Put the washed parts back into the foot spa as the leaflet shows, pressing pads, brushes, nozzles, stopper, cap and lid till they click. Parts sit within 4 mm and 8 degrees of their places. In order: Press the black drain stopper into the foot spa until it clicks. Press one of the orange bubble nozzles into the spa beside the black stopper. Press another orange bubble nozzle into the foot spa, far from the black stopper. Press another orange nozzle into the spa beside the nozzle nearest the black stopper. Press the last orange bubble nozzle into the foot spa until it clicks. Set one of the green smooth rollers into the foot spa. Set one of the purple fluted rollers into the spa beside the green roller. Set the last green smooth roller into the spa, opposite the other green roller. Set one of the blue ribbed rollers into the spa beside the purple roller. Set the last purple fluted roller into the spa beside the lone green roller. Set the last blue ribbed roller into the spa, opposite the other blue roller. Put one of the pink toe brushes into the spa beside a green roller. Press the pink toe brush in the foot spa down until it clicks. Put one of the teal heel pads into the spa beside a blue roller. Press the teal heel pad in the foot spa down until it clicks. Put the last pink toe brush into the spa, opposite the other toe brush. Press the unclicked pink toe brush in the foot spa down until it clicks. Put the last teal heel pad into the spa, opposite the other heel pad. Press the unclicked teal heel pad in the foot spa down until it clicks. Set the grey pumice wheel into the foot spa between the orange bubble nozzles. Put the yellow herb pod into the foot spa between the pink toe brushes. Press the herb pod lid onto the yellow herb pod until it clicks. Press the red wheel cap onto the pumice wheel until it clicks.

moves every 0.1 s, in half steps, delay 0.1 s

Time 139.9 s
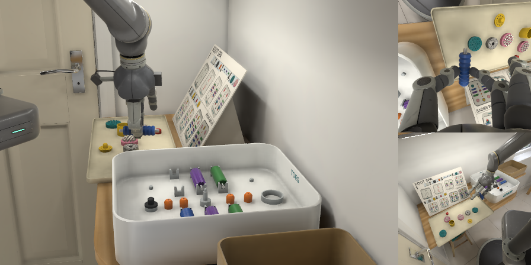C520 R463604541502596528508472596019t500478676i530599675m500520678r470599675e393473499

R546484410503574498500
R545492405501572497500
R546498407501572497500
R546506421500574500500
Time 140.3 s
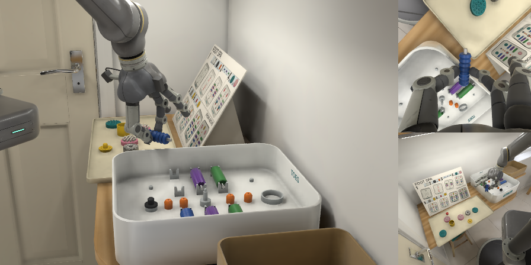C520 R475601517520595524564469570019t500478676i530599675m500520678r470599675e387471499

R544512437498574501500
R539522457497568499500
R532534476499560498500
R526544488499548498500
